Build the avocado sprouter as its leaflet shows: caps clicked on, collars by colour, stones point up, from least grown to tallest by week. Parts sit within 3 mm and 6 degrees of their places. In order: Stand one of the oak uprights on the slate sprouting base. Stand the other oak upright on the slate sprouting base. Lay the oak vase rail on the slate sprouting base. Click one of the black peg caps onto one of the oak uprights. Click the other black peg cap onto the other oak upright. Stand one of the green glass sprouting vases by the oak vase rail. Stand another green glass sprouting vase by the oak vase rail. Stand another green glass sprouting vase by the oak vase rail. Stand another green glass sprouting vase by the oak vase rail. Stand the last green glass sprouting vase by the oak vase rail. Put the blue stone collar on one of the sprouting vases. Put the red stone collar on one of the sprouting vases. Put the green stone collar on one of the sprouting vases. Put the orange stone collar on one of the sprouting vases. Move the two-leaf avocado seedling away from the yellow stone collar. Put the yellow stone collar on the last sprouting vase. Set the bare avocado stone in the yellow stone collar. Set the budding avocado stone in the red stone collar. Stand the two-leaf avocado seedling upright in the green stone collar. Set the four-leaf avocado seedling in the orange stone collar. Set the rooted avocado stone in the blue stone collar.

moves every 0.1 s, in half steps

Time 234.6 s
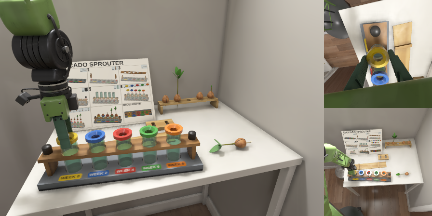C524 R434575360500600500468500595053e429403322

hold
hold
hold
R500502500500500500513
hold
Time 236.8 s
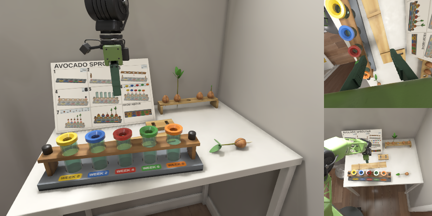C524 R466549394500600499478501598063e442401317

R574496579502508498500
R575496581502508500500
R576496579502508500496
R576496579500508498500
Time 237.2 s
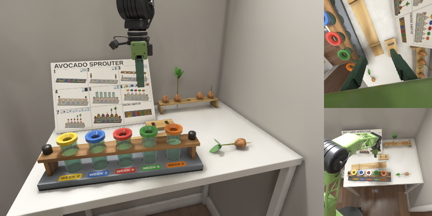C524 R483548411500600500484500599061e451409327

R574496579500508498495
R573496581502508500500
R576496579502508500500
R576496579500506498500
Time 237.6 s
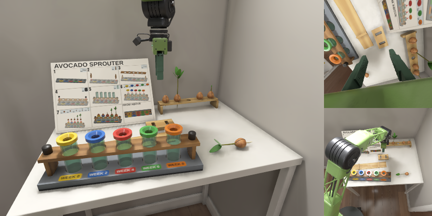C524 R499547428500600500490500600058e461419337

R573496581500506498497
R573496581502508500500
R576496579502508500500
R574496579500508500500
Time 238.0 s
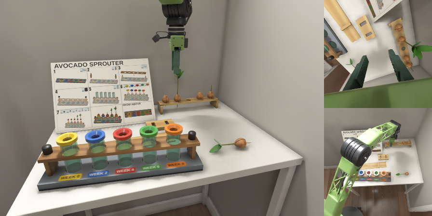C524 R515545446500600500496500600055e471433349

R573496581500508498500
R576496579502508498500
R574498579502508500500
R568500574502506500500
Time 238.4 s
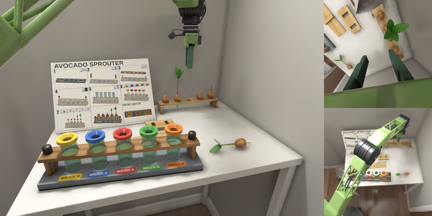C524 R532544463499600500502500600055e481451361

R564504572500506498500
R558514561500506498500
R549532553502506500500
R544540549502506500500
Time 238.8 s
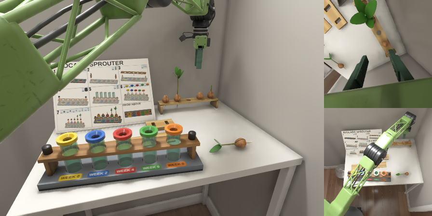C524 R544548475499600500506500600055e490475372

R536558542500506498500
R527588534500506498500
R515602520
R507602509502502500500
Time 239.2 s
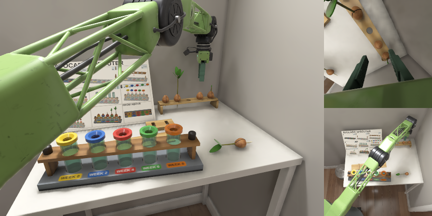C524 R549567481500600500509500600055e495496379

R502582502
R500560500
R498532500
R500512500
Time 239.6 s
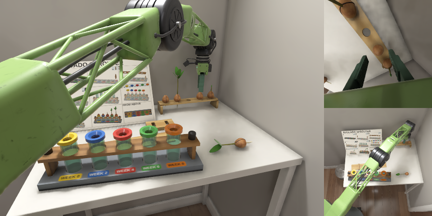C524 R549578481500600501510499600055e495499380

hold
hold
hold
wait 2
R500514500
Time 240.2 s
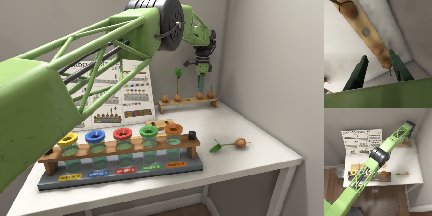C524 R549578481500600501510499600055e495499380

R500528502
R500542502
R500546500
R500538500
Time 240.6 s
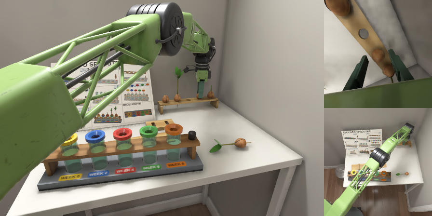C524 R549587482500600500510500600055e496503381

R500524500
hold
R500502500
hold
